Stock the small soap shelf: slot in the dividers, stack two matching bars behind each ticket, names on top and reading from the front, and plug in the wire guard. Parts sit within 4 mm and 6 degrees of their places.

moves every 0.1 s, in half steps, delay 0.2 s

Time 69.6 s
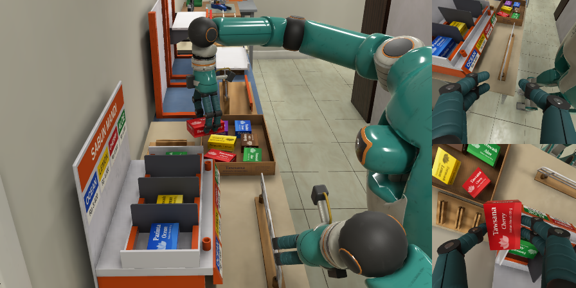C528 R488617504500600500554500416050t500466645i512533646m488533646e546573546 L534618387486567573598500519049t500534646i512467647m488467647e590613298

R459486389499426503500e436494415
R460496393499428503500e446494414
R462504399498430501500e452496412
R469508413500442500500
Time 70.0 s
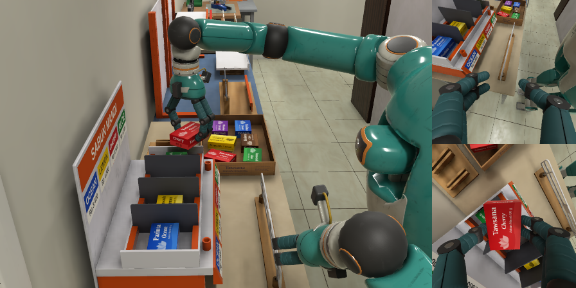C528 R480613480500600500590500457050t500466645i512533646m488533646e532572528 L534618387486567573598500519049t500534646i512467647m488467647e590613298

R475510432501454502500
R484506457499470503500
R490506476498482501500
hold
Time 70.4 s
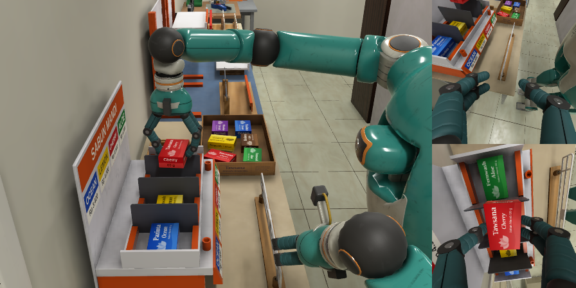C528 R473614463500600500600500496050t500466645i512533646m488533646e526572514 L534618387486567573598500519049t500534646i512467647m488467647e590613298

R499500496501498502500
hold
hold
hold
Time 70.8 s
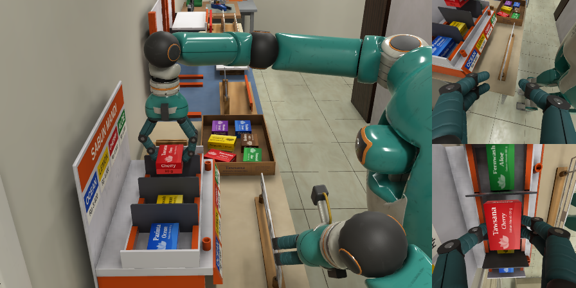C528 R472615461499600500600501501050t500466645i512533646m488533646e525572512 L534618387486567573598500519049t500534646i512467647m488467647e590613298

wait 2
R499506503
R497514505499500498500
R497526505501500497500
R499538503
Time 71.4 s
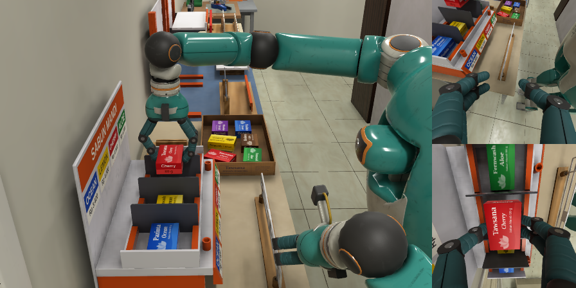C528 R472616461500600500600500501050t500466645i512533646m488533646e525573513 L534618387486567573598500519049t500534646i512467647m488467647e590613298

R501552502
R501558502
R500554500
R502544499
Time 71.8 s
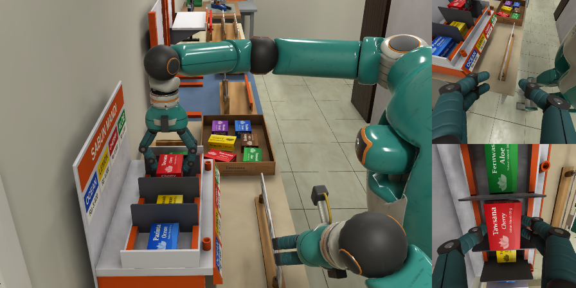C528 R472625462501600501600499501050t500466645i512533646m488533646e526579513 L534618387486567573598500519049t500534646i512467647m488467647e590613298

R502530499
R500520500t500507499i500496500m500495500
R499506498t500502500i500498500m500498500
R500498500t500499500i500501500m500501500
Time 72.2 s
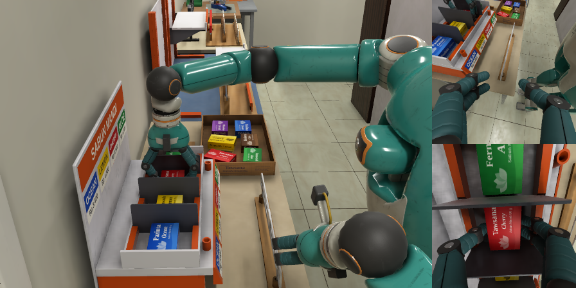C528 R472633462501600501600499501050t500466645i512533646m488533646e526582513 L534618387486567573598500519049t500534646i512467647m488467647e590613298

Rt500497500i500502500m500502500
Rt500497500i500503500m500503500
Rt500496500i500504500m500504500
Rt500492500i500508500m500508500
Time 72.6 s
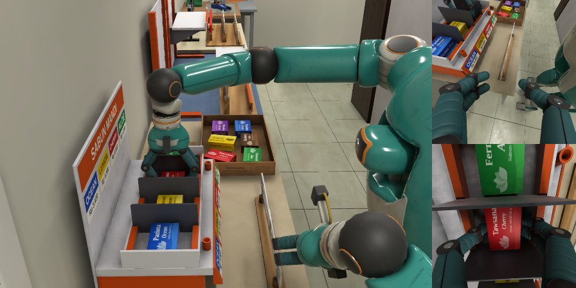C528 R472634462500600501600499501055t500463645i512536647m488536646e526582513 L534619387486567573598500519049t500534646i512467647m488467647e590613298

hold
hold
hold
R500476500
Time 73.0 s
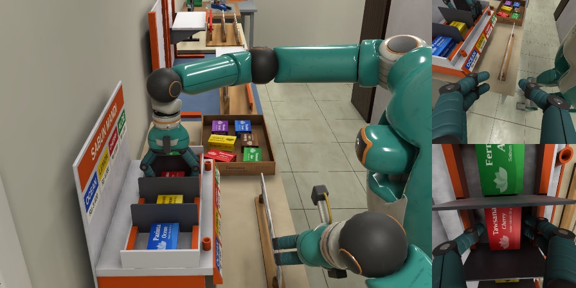C528 R472633462500600501600500501069t500456645i512543647m488543646e526582513 L534618387486567573598500519049t500534646i512467647m488467647e590613298

R501452502500502500500i500501500m500501500
R503436510500508500500
R507436523500518500500t500501500i500499500m500499500
R514442546500534500500t500505500i500496500m500496500e515468541
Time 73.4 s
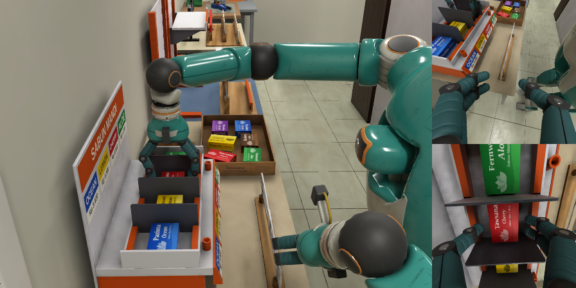C528 R472625463500600500600500499071t500455645i512544647m488543646e526578514 L534618387486566573598500519049t500534646i512467647m488467647e590613298

R525456568500550500500t500501500i500499500m500499500
R532476589502566499500
R537492599501574497500t500499500
R538506603499578498500
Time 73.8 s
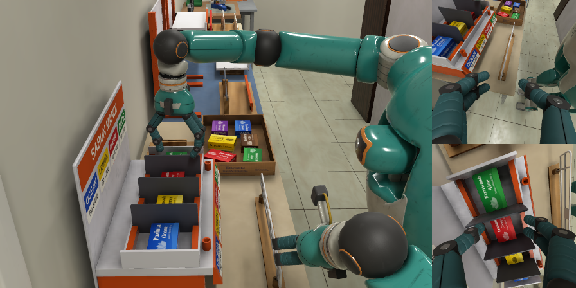C528 R477615477500600501593500464067t500457645i512542647m488542646e531574526 L534618387486566573598500519049t500534646i512467647m488467647e590613298

R538516603500580500500
R539522605502580499500
R539526605501580497500e568494571
R538538601499578498500
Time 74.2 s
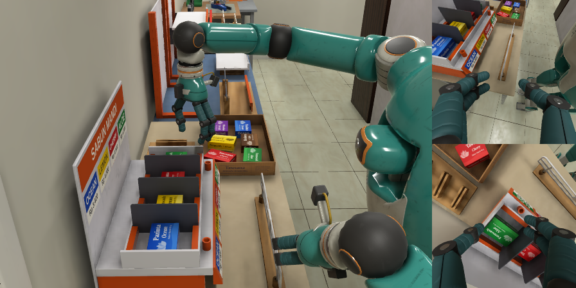C528 R486618499500600500557500418068t500457645i512542647m488542646e544575544 L534618387486566573598500519049t500534646i512467647m488467647e590613298

R536548596500574500500
R534558588502568499500
R530568583502564499500
R528576577500558500500
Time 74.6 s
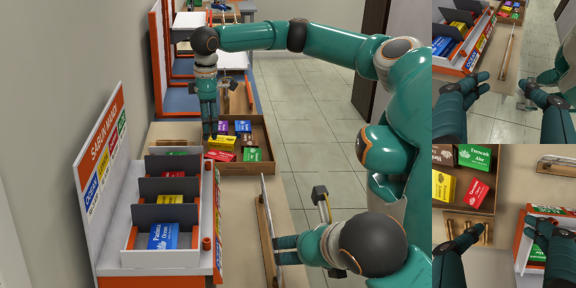C528 R493628520500600500505500400068t500457645i512542647m488542646e558574556 L534618387486566573598500519049t500534646i512467647m488467647e590613298

R526574569500552500500
R522564556500542500500
R516552543500532500500
R511534530502522499500
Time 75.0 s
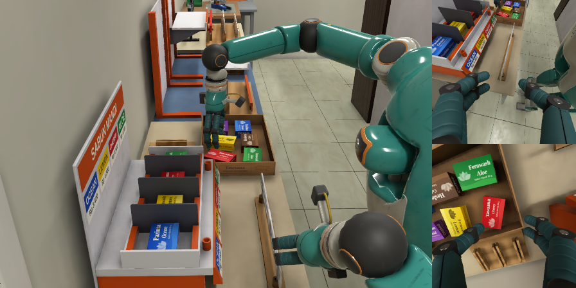C528 R499644535500600499466500406068t500457645i512542647m488542646e568577562 L534618387486566573598500519049t500534646i512467647m488467647e590613298

R507520517502514499500
R502508508
hold
hold
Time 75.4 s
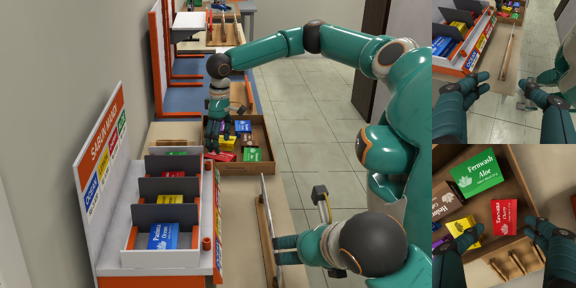C528 R500649539501600500455500410068t500457645i512542647m488542646e570578563 L534618387486567573598500519049t500534646i512467647m488467647e590613298

hold
R499510498
R499520498
R500528500
R500530500499500503500
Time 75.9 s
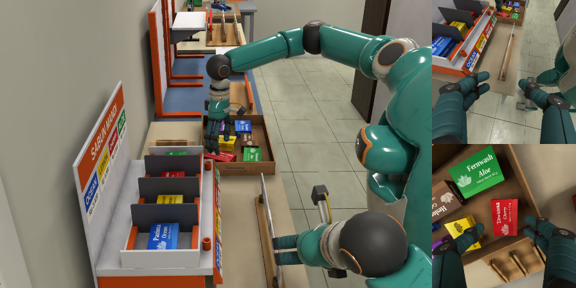C528 R500651539501600500456500410068t500457645i512542647m488542646e570579562 L534618387486567573598500519049t500534646i512467647m488467647e590613298

R500532500
R500530500t500504500i500496500m500496500
R500526500t500512500i500488500m500488500e492506496
R498520501t500512500i500488500m500488500
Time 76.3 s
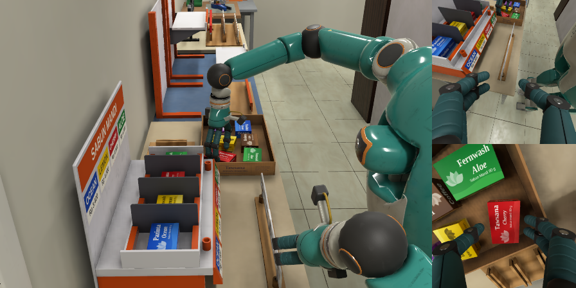C528 R500658539500600499456499410067t500458645i512542647m488542646e569582562 L534618387486567573598500519049t500534646i512467647m488467647e590613298

R500510500t500502500i500498500m500498500
R502508499t500503499i500499499m500499499
Rt500507498i500496499m500496499
Ri500495499
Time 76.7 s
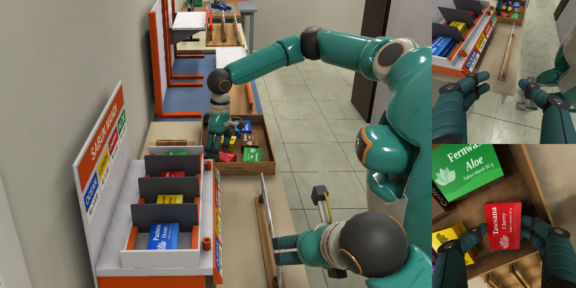C528 R500661539500600499456499410053t500465645i512535647m488535646e569582562 L534618387486567573598500519049t500534646i512467647m488467647e590613298

Rt500509499i500493500m500493500
Ri500492499
R500496500m500493499
R500486500
R498470501
R497450497500498500500
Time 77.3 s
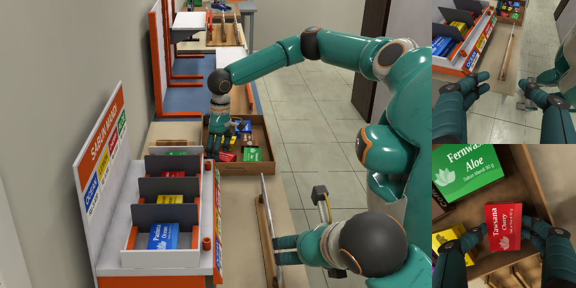C528 R500660539500600499456499410050t500466645i512534646m488534646e569582562 L534618387486567573598500519049t500534646i512467647m488467647e590613298

R497436490500494500500
R490424476500482500500
R486418460500470500500
R477418440500456500500
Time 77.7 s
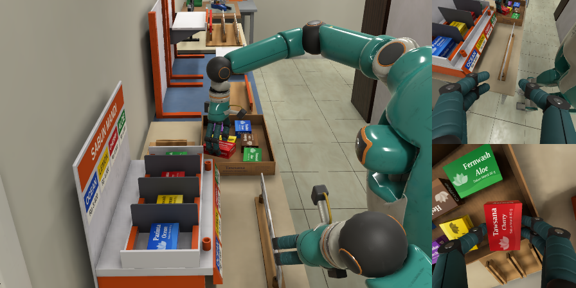C528 R499647537499600500462500408050t500466645i512534646m488534646e569577562 L534618387486567573598500519049t500534646i512467647m488467647e590613298

R473422427500444500500
R469422415500438500500
R468426411500434500500
R466434406500428500500
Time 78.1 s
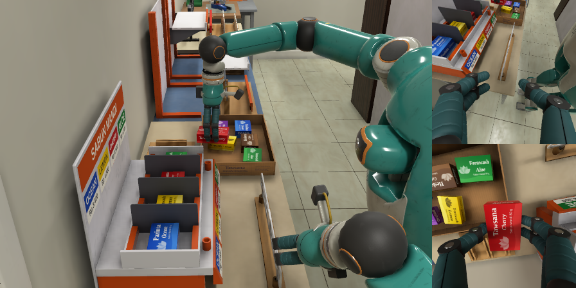C528 R494629522499600500500500400050t500466645i512534646m488534646e560575557 L534618387486567573598500519049t500534646i512467647m488467647e590613298

R465444402500426500500e428490443
R463456396500422500500e427490435
R462466392500418500500
R462476390498418501500
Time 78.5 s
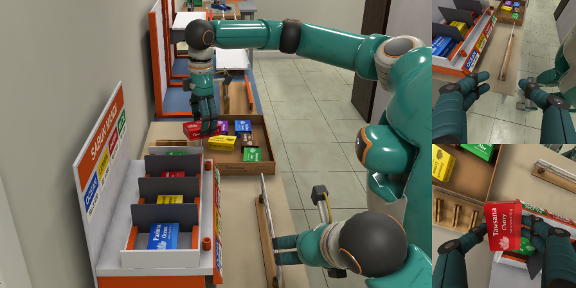C528 R487617501500600500553500415050t500466645i512534646m488534646e545573545 L534618387486567573598500519049t500534646i512467647m488467647e590613298

R462484392498418501500
R463494394498420501500
R465502400501424502500
R472508417501434502500
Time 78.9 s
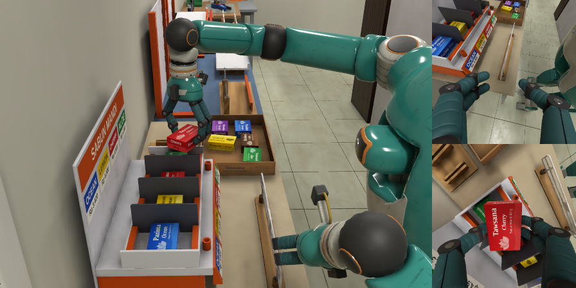C528 R478613477500600499592499461050t500466645i512534646m488534646e531573527 L534618387486567573598500519049t500534646i512467647m488467647e590613298

R477508434499448503500
R484506457498466501500
R492506475498480501500
R496504489
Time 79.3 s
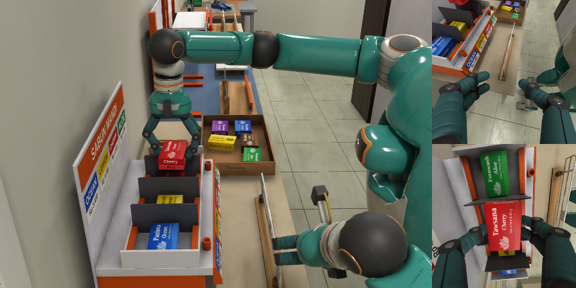C528 R473614462500600500600500499050t500466645i512534646m488534646e526573513 L534618387486567573598500519049t500534646i512467647m488467647e590613298

hold
hold
hold
hold
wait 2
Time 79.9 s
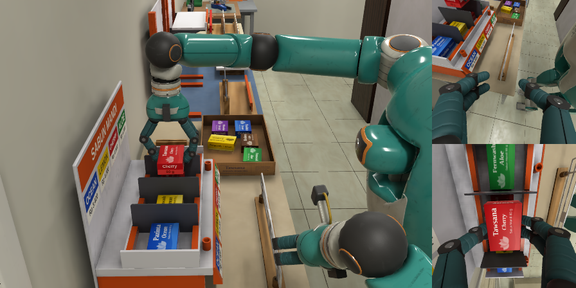C528 R473615461500600499600500503050t500466645i512534646m488534646e525574512 L534618387486567573598500519049t500534646i512467647m488467647e590613298

hold
R497500503
R495502506502500499500
R495512506503502501500
R497522505
R499534504
R499538503e502512506
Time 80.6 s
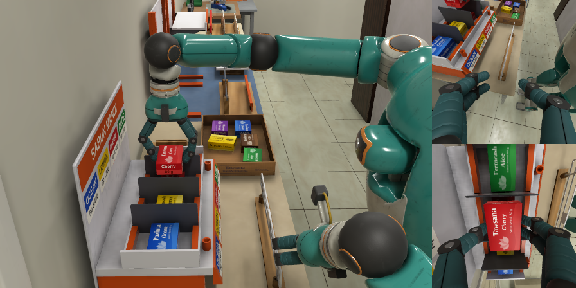C528 R472617462499600500600501502050t500466645i512534646m488534646e525575513 L534618387486567573598500519049t500534646i512467647m488467647e590613298

R500536500
R500530500
R500524500
R500516500t500507499i500495500m500495500
